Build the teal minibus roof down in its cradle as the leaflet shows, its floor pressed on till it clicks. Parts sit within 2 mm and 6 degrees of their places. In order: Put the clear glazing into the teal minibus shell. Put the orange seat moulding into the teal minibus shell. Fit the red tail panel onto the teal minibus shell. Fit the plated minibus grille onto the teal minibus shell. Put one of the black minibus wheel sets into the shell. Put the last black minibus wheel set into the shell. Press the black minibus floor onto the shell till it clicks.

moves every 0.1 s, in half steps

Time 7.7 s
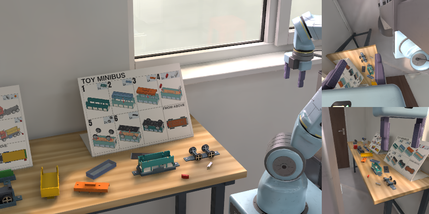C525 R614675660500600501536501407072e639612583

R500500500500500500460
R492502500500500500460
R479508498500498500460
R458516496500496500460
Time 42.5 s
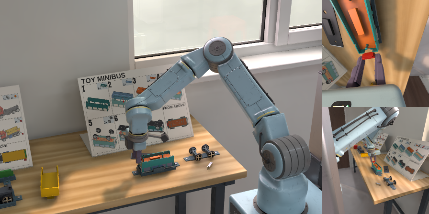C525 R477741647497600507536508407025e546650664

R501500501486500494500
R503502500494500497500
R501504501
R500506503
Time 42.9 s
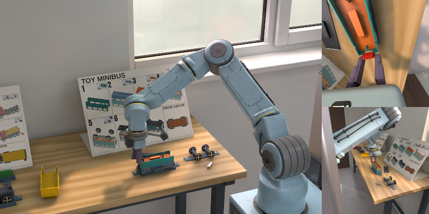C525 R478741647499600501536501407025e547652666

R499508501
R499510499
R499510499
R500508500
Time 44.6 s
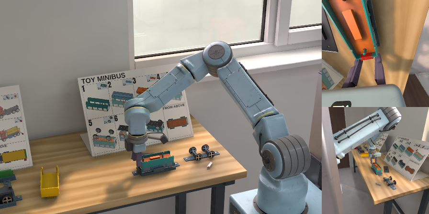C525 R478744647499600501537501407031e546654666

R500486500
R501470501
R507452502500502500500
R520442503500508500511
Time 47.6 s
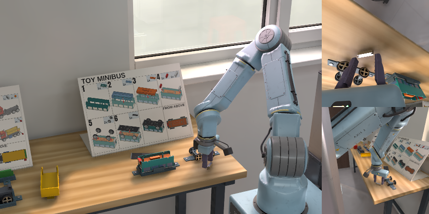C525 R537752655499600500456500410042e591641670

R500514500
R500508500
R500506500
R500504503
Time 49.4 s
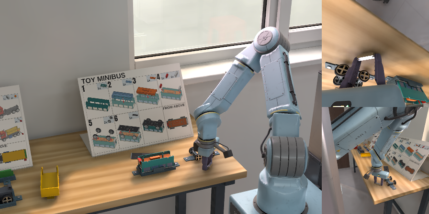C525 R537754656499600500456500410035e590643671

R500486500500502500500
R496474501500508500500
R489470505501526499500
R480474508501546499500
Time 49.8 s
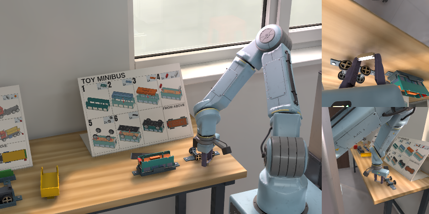C525 R536750657500600501447500415035e591640669

R473480509501560499500
R470484512501568499500
R469486514501570499500
R469486514501570499500
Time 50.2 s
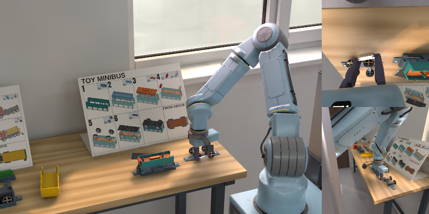C525 R530746659501600502413502451035e587638668

R469486511500570497500
R469486511500568497500
R470486512500568497500
R470486512500570497500
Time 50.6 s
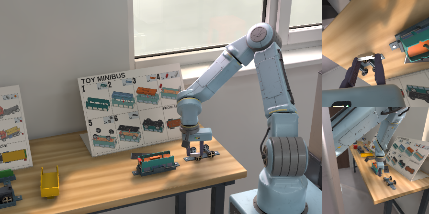C525 R523742662504600501400504503035e582638667

R470486512499570499500
R469486511499570499500
R469486511499570499500
R469486511499568499500
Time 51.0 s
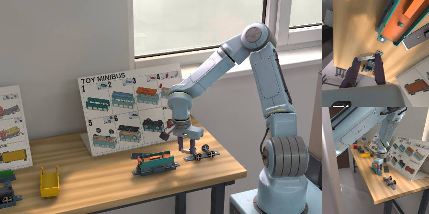C525 R516739664504600498416505554035e577638666

R470486512499568499500
R472488511499564499500
R474492508499554499500
R482498507497544500500
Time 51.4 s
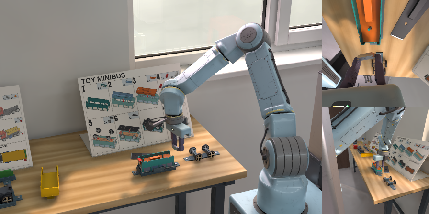C525 R510737666504600495446506584035e573637666

R487506504497528500500
R493512501500514500500
R497510500500506500500
R500504500500502500500
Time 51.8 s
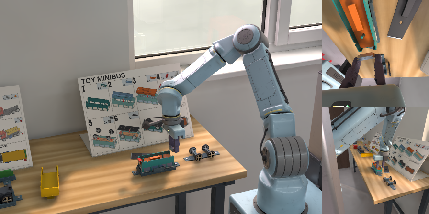C525 R508738667503600493464508593035e571639666

hold
hold
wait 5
R500502500
R501506499500502500500
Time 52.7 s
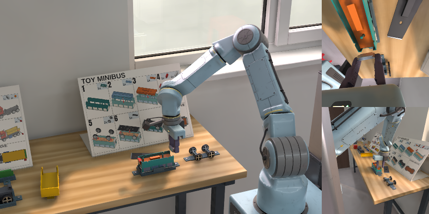C525 R508739667503600493464508593035e571639666

R503510497
R501510499
R500508500
R500506500
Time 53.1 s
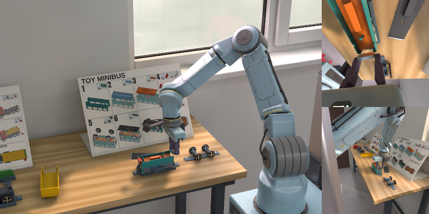C525 R508741667503600493465508593035e571640667

R500504503
R500502503507500502500
R499500501513500504500
R499500499513500504500
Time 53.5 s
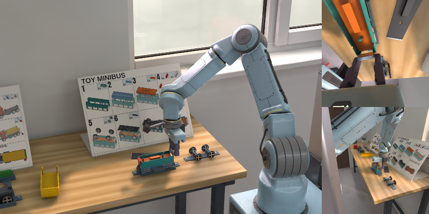C525 R508741667501600499464501593035e570638666

R499500499
R499502499501500501500
R500504500
R500508500
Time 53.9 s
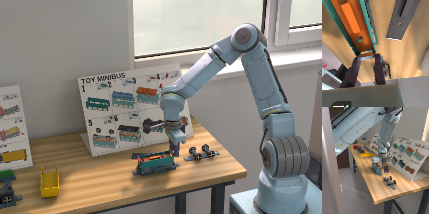C525 R508742667500600501464499593035e570638665

R500510500
R500510500
R501510499
R501508499
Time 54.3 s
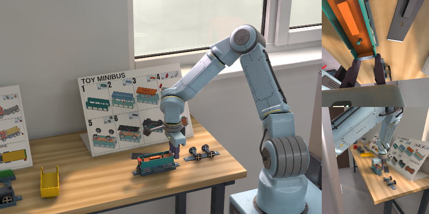C525 R508744667500600500464499593035e569639665

R500504500
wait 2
R500502500500500500510
R500502500500500500506
hold
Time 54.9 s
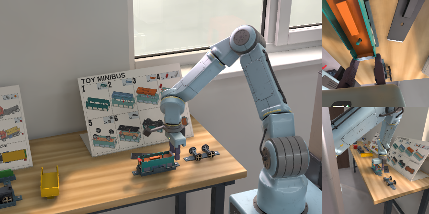C525 R508744667500600500464499593043e569639666

hold
R499500501
R499500504
hold
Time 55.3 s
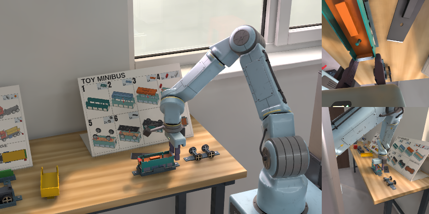C525 R508744667500600500464499593041e569639666

hold
hold
R500486500
R503470503
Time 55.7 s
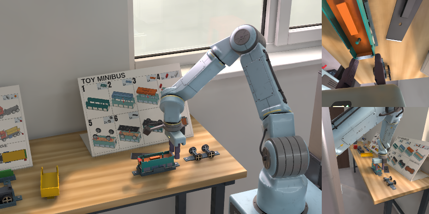C525 R508742667500600501464499593041e569639665

R518464516
R538468533500500500526
R557486548
R566508556500498500500
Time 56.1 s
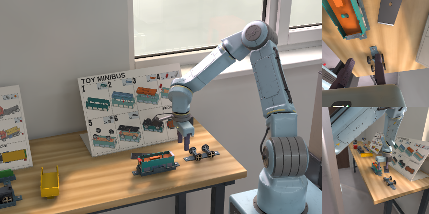C525 R517738676500600501464499593057e578635664

R561520552
R547522540
R529520525
R515516513
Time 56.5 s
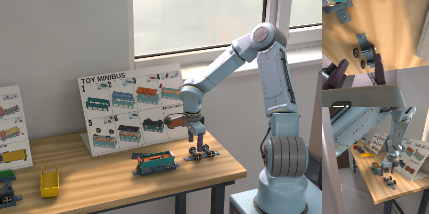C525 R526742683500600501463499593067e586637667

R506510506
hold
hold
hold
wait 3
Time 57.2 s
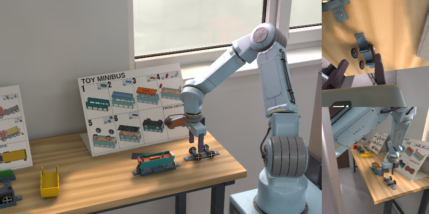C525 R527743684500600501464499593067e586638668

R500508500
R501518499
R501526499
R500530500
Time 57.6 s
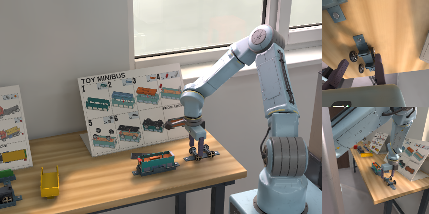C525 R527747683500600501463499593067e585640669

R500528503
R500520500
R500512500
R500508500
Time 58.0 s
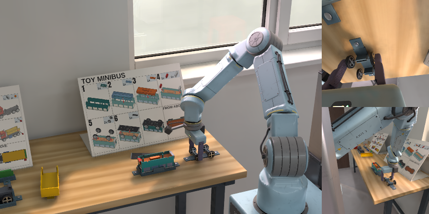C525 R527751684500600501463499593067e584643671

R501504499
R503502494
hold
hold
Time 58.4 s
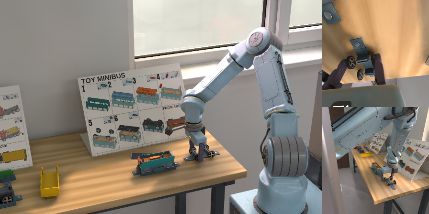C525 R527752683500600501463499593067e583643671

hold
R500500500500500500486
hold
hold
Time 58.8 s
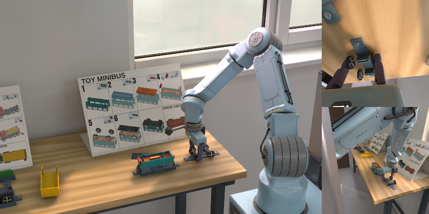C525 R527752683500600501463499593058e583643671

hold
hold
R500500500500500500495
hold
hold
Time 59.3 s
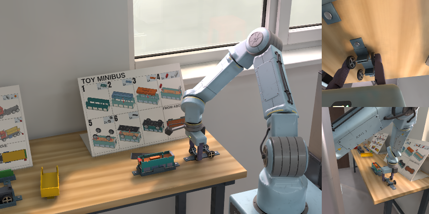C525 R527752683500600501463499593057e583643671

R500484500
R500466500
R499444499500498500500
R496430496500492500500
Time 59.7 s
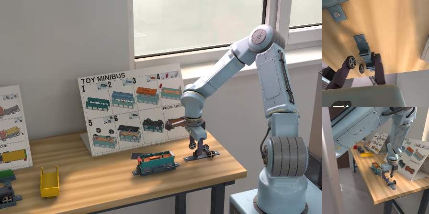C525 R527745683500600501463499593057e586639668

R485432487500466500500
R472446477500440500500
R467472471500428500500
R465490470500424500500
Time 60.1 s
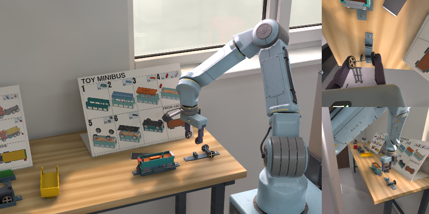C525 R522733678500600501430499572057e586634664

R464500468500424500500
R464502468500424500500
R465502470500424500500
R464500471500424500500
